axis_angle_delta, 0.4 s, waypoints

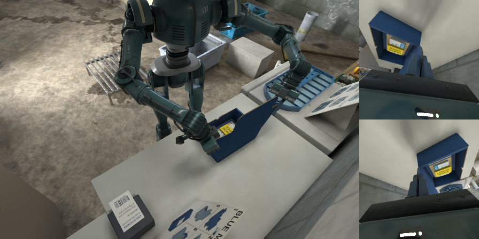R 605 -99 160, 2 49 -87, -100 6 1, 3. L 535 229 163, 24 -46 -85, 89 46 0, 12. Base. Camera 924 -399 802, -58 27 -77, 37 93 4

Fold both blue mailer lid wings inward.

right position: -3.2 0.9 -0.6; rotation: 0.03 -0.08 -1.00 31.2; gripper: 0.1
left position: -2.5 -2.2 -0.2; rotation: -0.14 -0.23 0.96 32.6; gripper: 1.2
base: 0.0 0.0 0.0
